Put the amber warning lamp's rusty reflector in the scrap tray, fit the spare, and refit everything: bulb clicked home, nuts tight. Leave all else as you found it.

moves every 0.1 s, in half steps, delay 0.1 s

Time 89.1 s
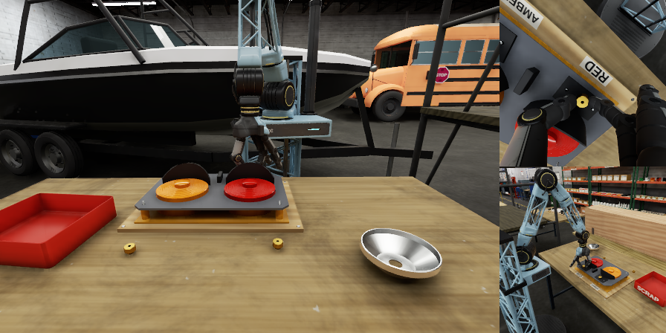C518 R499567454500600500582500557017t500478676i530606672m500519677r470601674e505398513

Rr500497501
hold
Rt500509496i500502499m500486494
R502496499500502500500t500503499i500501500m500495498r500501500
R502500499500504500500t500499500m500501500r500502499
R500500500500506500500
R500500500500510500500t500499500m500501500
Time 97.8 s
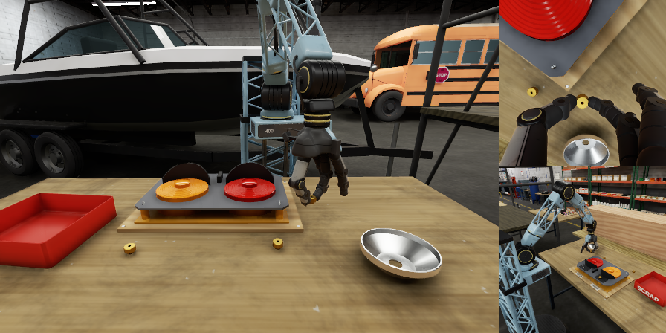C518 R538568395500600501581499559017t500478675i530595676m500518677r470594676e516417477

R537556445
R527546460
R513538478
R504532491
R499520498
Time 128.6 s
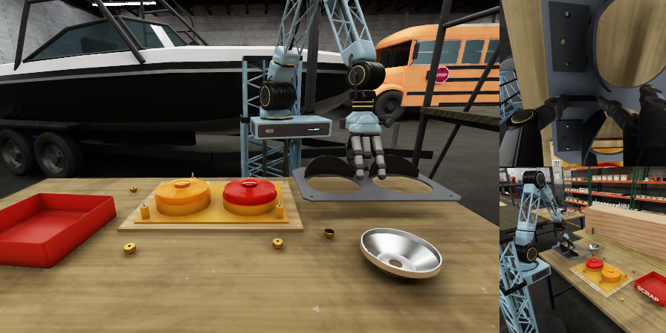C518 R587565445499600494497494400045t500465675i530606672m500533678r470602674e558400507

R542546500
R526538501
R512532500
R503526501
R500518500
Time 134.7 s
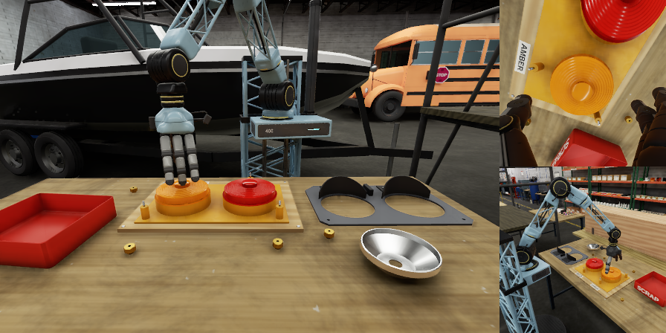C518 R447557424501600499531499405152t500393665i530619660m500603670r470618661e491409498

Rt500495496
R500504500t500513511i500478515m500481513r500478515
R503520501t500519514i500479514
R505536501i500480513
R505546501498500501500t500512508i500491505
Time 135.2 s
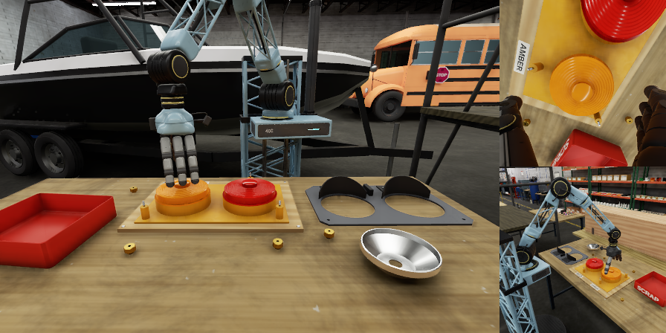C518 R447558424501600499531499405152t500390665i530605670m500605670r470605670e491410497

R503548501r500497501
R501544502
R500536500
R500522500
hold
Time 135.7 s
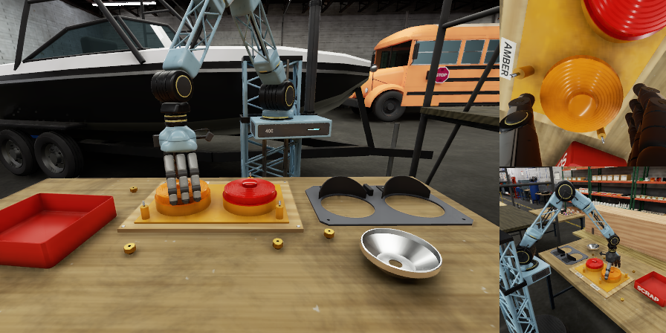C518 R448570425500600498531498405152t500401673i530596675m500596675r470596675e488415492

hold
hold
Rt500502501i500499501m500497502r500499501
Rt500505503i500495503m500493503r500496503
Rt500508503i500492503m500490503r500492503
Rt500511503i500489503m500489502r500489503
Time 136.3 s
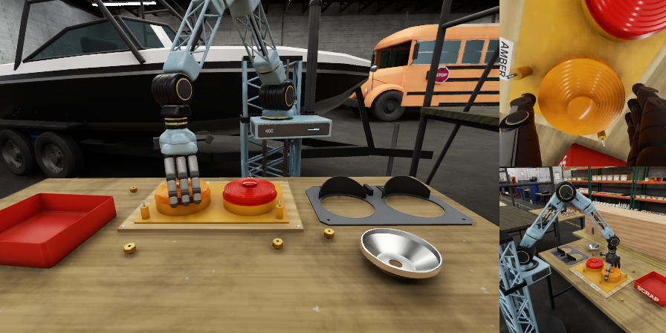C518 R448571425500600498531498405152t500404674i530594676m500592677r470594676e488415491

Rt500510501i500488501m500489500r500488501
Rt500505500i500490500m500490500r500489500
Rt500491497i500501500m500501500r500501500
Rt500498501i500500501m500497502r500501501
Rt500511505i500496503m500493503r500496503
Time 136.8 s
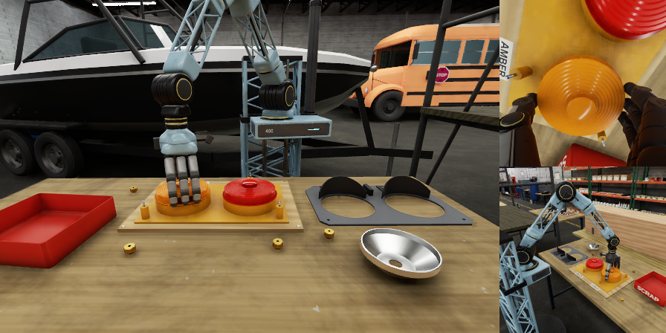C518 R448571425500600498531498405152t500408675i530582678m500583678r470582678e487415491

Rt500529509i500481502m500480502r500481502
Rm500481502
Rm500479502
Rt500524507i500490501m500481503r500489501
R500500500500500500500
Rr500490502
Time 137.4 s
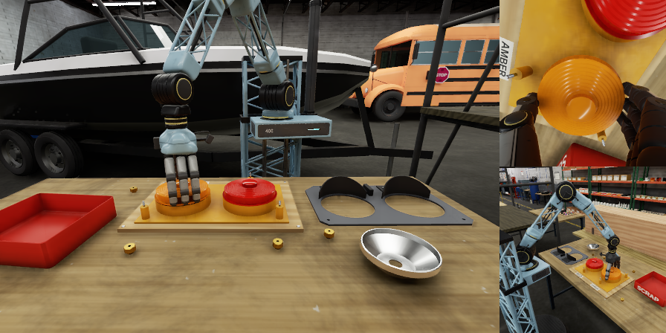C518 R448571424500600499531499405146t500411677i530575679m500580678r470576679e488415491

hold
hold
R502488499
R502474499
R502460492
R503456477
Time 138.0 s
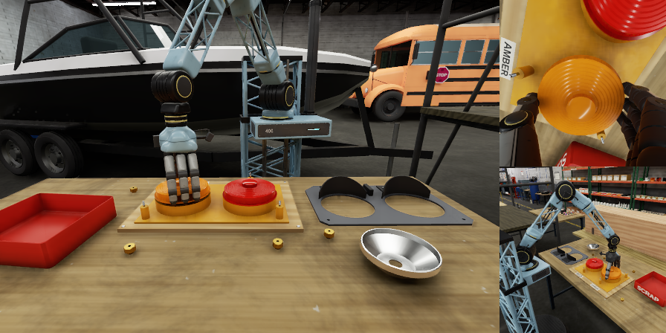C518 R448568424500600499531499405146t500410677i530575679m500580678r470576679e489414492

R509466445
R515476416t500524507
R518486398
R516492395
R517502396
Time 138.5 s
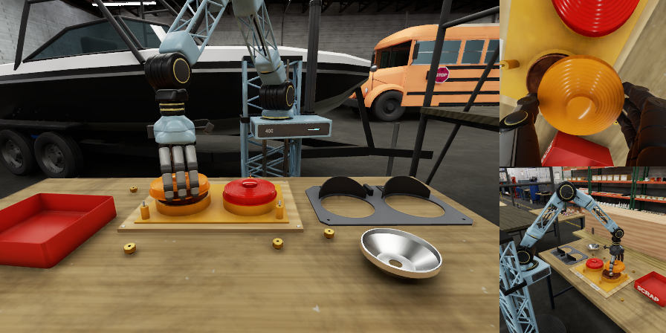C518 R451560408500600499531499405146t500410677i530575679m500580678r470576679e491416487

R517510396
R517520396
R516528399
R517538401t500523507i500490502
R516546406
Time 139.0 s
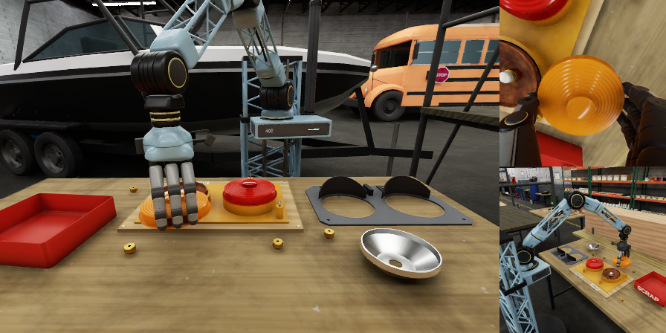C518 R455564380500600499531499405146t500410677i530575679m500580678r470576679e492431470

R515550412
R512550418
R511546437
R506540459
R502534480t500522507
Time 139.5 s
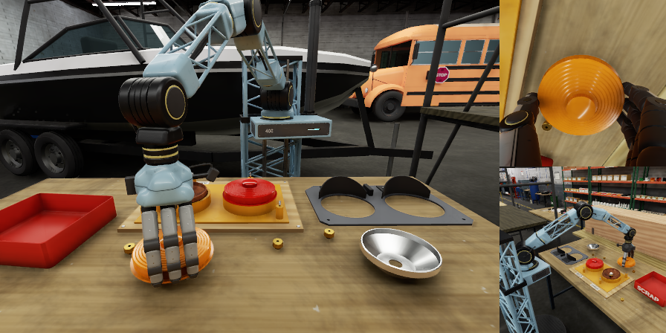C518 R458577358500600500531500405146t500410677i530575679m500580678r470576679e492452455

R500530493
R500520500
hold
hold
hold
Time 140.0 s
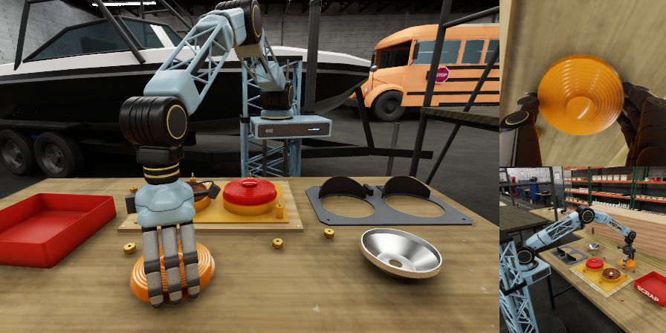C518 R459583355500600499532499405147t500410677i530575679m500580678r470575679e492458452

R501502502499498498500t500511504i500495501m500490502r500495501
R501502502499496498500t500501500i500500501m500500501r500500501
Rt500499500i500501500m500501500r500501500
R500500500498496501500t500499500
R500500500498494501500t500499500i500501500m500501500r500501500
R500498500i500502500
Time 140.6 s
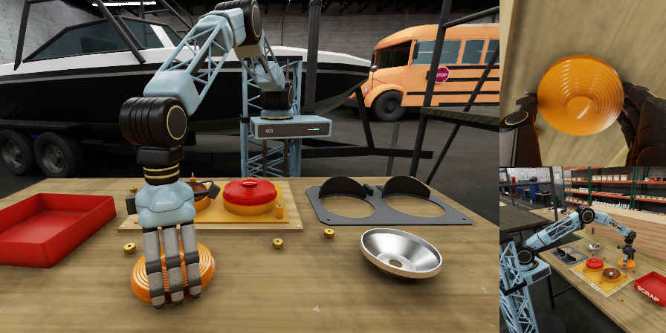C518 R459583355500600499534499406151t500407676i530576679m500582678r470577679e492458452

R498490501499498498500t500496498i500506500m500505500r500506500
R500480500t500490494i500512499m500509500r500512499
R500462500i500516496m500513497r500516496
R500450500m500509497r500512496
R498446501t500498498i500507497r500507497
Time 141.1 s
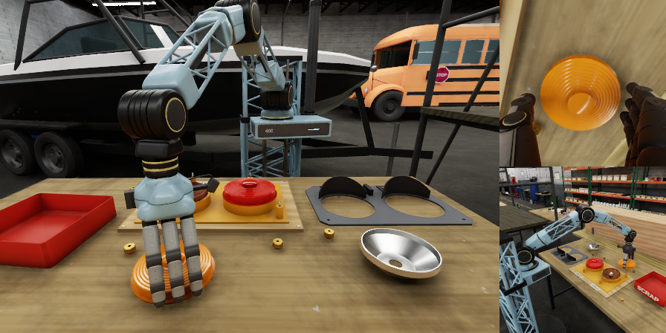C518 R459579355500600499536499407152t500401672i530588678m500592677r470589678e492455453

R500452500t500501500
R500472500t500502501i500502499
R500490500t500502501
Rt500503502
hold
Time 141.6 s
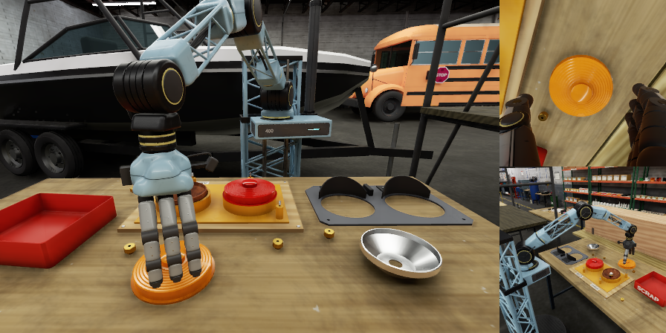C518 R459569355500600499536499407152t500400671i530596675m500596675r470595675e493451455

hold
Rt500501501i500505498m500499501r500505497
Rt500503502i500515493m500497502r500514493
Rt500504503i500518490m500495503r500522487
Rt500505503i500520487m500495503r500519488
Ri500515488r500514490
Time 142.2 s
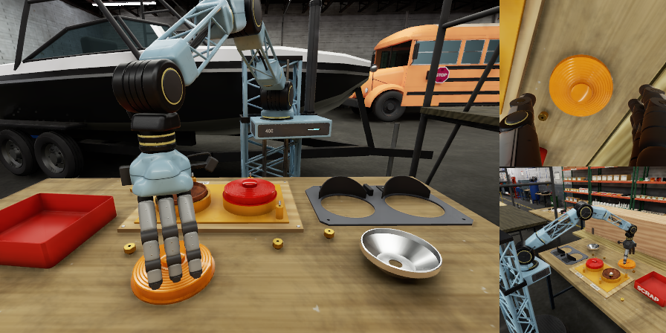C518 R459569355500600499536499407152t500403674i530608669m500594676r470607669e493451455

Ri500512491r500509493
hold
Rr500504497
R499498503t500502500m500498500r500503498
R498496515t500505500m500495500
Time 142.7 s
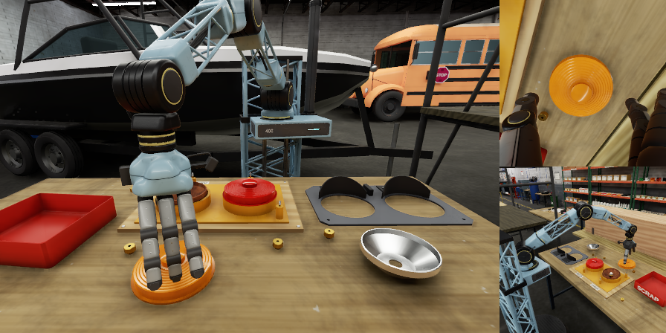C518 R459569355500600499536499407152t500407676i530625657m500591678r470624658e493451455

R496494528t500508500m500492500
R494492536t500510500m500490500
R495492538t500511500m500489500
R494490536t500509499m500489499
R494490536t500507499m500489499
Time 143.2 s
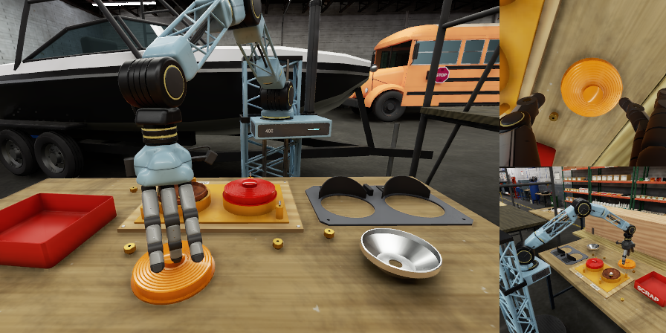C518 R458568363500600498536498407133t500420677i530625657m500577679r470625657e492444460

R496492535501502502500t500506499m500490499
R496494535t500506500m500490500
R496492535t500507500m500489500
R492492537t500508500m500488501
R492494537t500509500m500488500
